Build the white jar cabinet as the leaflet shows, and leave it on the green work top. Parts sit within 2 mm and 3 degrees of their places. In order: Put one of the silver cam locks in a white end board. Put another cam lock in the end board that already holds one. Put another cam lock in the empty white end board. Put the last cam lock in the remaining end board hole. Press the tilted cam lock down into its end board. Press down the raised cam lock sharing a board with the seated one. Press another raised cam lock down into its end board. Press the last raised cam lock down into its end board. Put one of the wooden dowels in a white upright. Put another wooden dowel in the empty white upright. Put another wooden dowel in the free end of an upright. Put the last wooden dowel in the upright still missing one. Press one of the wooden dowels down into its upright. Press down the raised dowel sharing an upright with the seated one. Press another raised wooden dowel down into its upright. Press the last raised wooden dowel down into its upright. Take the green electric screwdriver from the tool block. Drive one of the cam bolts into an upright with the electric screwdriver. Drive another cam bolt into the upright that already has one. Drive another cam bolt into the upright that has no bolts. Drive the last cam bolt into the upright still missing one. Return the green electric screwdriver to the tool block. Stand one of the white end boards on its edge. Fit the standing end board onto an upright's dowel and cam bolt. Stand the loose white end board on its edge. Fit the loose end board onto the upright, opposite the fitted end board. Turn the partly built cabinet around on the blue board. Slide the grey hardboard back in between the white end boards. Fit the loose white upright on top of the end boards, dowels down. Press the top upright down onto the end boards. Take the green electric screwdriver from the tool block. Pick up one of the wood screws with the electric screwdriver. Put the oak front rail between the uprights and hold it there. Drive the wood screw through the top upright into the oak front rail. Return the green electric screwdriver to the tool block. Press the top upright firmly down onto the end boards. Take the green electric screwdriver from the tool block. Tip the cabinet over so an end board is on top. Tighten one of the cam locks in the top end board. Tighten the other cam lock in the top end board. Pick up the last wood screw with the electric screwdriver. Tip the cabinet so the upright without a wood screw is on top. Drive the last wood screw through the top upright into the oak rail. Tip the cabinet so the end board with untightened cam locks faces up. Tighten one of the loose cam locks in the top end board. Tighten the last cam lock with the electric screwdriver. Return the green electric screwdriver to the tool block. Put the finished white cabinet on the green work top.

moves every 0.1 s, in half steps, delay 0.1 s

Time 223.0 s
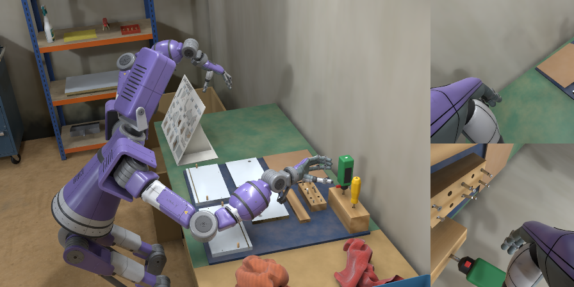C529 R590746624599508486514499599082t515498625i521595625m504595625r488596622e477757572 L490715765500600500402500480096t515512623i521394624m504394625r487393622e394685770

R503520500498500499500
hold
hold
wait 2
R524504496
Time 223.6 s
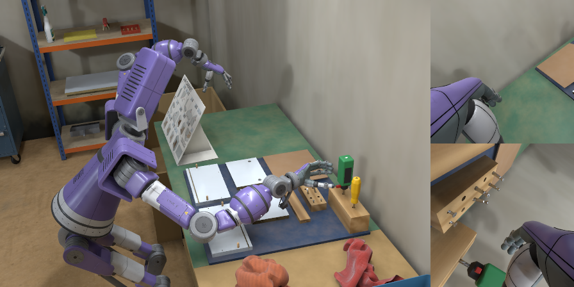C529 R591750624599507486514500599082t515498625i521595625m504595625r488596622e476759573 L490715764500600500402500480096t515512623i521394624m504394625r487393622e394685770

R549506494
R553504492
R545504493
R539504488e524454515
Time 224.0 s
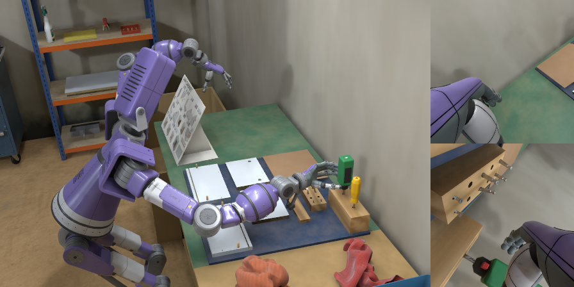C529 R598751623599507486514500599082t515498625i521595625m504595625r488596622e481752575 L490715764500600500402500480096t515512623i521394624m504394625r487393622e394685770

R539502488e522480533
R547500490
R553504492
R548508496500500500500
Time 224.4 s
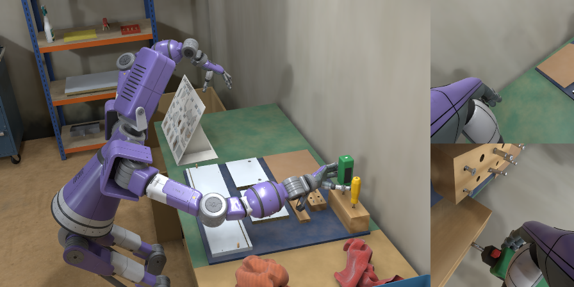C529 R605751621599507485515500599082t515498625i521595625m504595625r488596622e486747582 L490715764500600500402500480096t515512623i521394624m504394625r487393622e394685770

R535506498
R520502501
hold
hold
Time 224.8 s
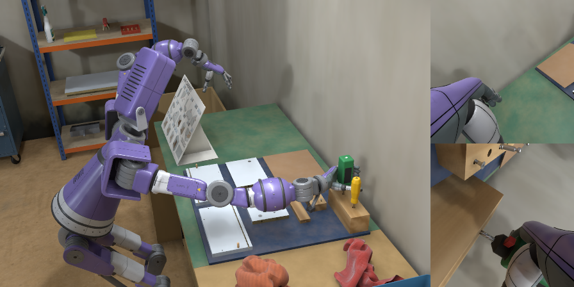C529 R615752620599507486514500599082t515498625i521595625m504595625r488596622e491742598 L490715764500600500402500480096t515512623i521394624m504394625r487393622e394685770

Rt500501500i500498500m500498500r500498500
Rt500504500i500495500m500495500r500496500
Ri500495500m500495500r500496500
Rt500504500i500495500m500495500r500495500
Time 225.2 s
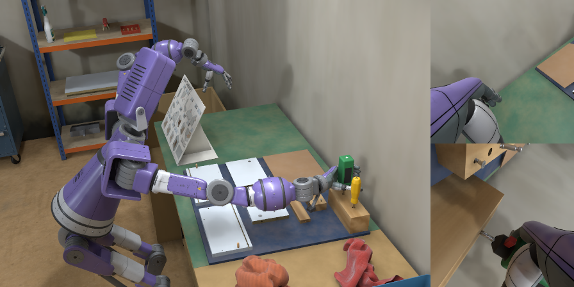C529 R615752620599507486514500599079t515499625i521593625m504593625r488594622e491742598 L490715764500600500402500480096t515512623i521394624m504394625r487393622e394685770

Rt500504500i500495500m500495500r500495500
Ri500495500m500495500r500495500
Rt500503500i500495500m500495500r500495500
Rt500503500i500495500m500495500r500495500
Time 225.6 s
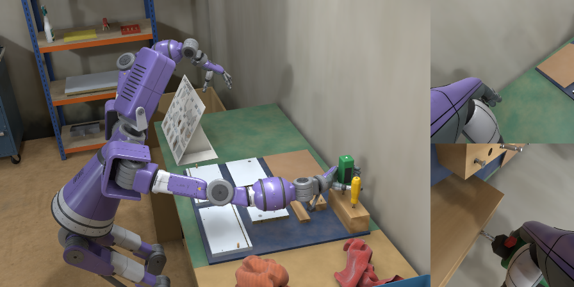C529 R615752620599507485515500599067t515504625i521587625m504587625r488588622e491742598 L490715764500600500402500480096t515512623i521394624m504394625r487393622e394685770

Rt500504500i500495500m500495500r500495500
Ri500495500m500495500r500495500
Rt500504500i500495500m500495500r500495500
Rt500504500i500495500m500495500r500495500
